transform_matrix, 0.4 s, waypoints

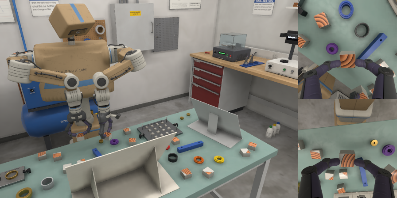R 310 -37 97, 0 0 -100, 0 100 0, 31, tips 0 -25 130, 0 23 131. L 356 97 97, 0 0 -100, 83 -56 0, 31, tips 0 25 130, 0 -23 131. Base. Camera 1313 -11 728, -86 31 -41, 35 94 -1
right matrix: -1.000 -0.003 -0.004 0.310 -0.003 1.000 0.002 -0.037 0.004 0.002 -1.000 0.097; gripper: 0.031; thumb: 0.000 -0.025 0.130; index: 0.000 0.023 0.131
left matrix: 0.564 0.826 -0.001 0.356 0.826 -0.564 0.003 0.097 0.002 -0.002 -1.000 0.097; gripper: 0.031; thumb: 0.000 0.025 0.130; index: 0.000 -0.023 0.131
base: 0.000 0.000 0.000

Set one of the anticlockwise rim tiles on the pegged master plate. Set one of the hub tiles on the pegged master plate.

right matrix: -1.000 -0.003 -0.004 0.311 -0.003 1.000 0.000 -0.037 0.004 0.000 -1.000 0.097; gripper: 0.017; thumb: 0.000 -0.017 0.126; index: 0.000 0.012 0.126
left matrix: 0.564 0.826 -0.001 0.356 0.826 -0.564 0.000 0.098 0.000 -0.001 -1.000 0.097; gripper: 0.017; thumb: 0.000 0.018 0.127; index: 0.000 -0.012 0.126
base: -0.001 0.109 0.047
